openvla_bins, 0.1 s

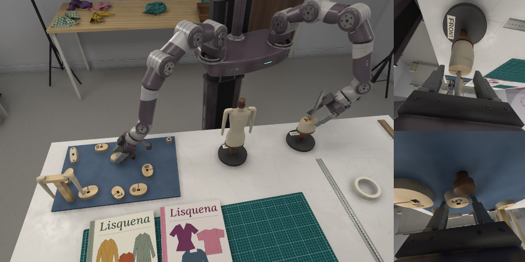R -370 114 1181, -65 62 43, 23 71 -66, 54. L 534 -61 1164, -67 57 48, 12 72 -68, 69. Base. Camera 975, 1 -68 -73

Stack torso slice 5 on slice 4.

128 127 128 129 128 128 133 140 124 126 128 128 128 186 128 128 128
